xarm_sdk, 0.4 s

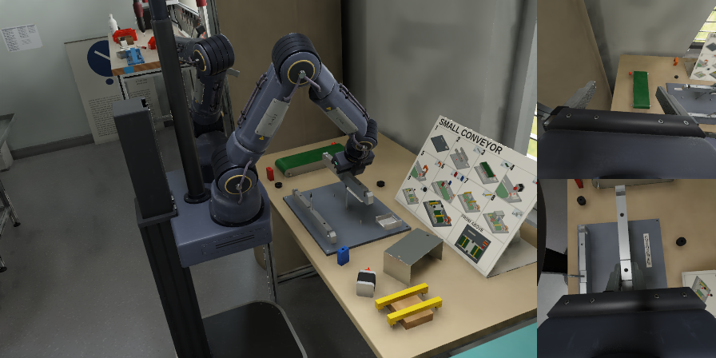R 411 -143 137, 3 57 -82, 100 0 4, 16. L 199 299 414, 86 7 -50, 4 -100 -8, 110. Base. Camera -131 -1217 789, 23 85 -47, 94 -32 -11
right.set_servo_cartesian([411.5, -143.4, 136.7, 177.4, -34.6, 91.6])
right.set_gripper_position(123)
left.set_servo_cartesian([198.7, 299.2, 413.6, -171.4, -59.7, -5.1])
left.set_gripper_position(850)
base.move(0.0, 0.0, 0.0)

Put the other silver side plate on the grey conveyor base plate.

right.set_servo_cartesian([411.1, -144.3, 119.1, 177.4, -34.7, 91.6])
right.set_gripper_position(0)
left.set_servo_cartesian([198.6, 299.3, 413.6, -171.5, -59.8, -5.1])
base.move(0.1, 0.1, 0.0)
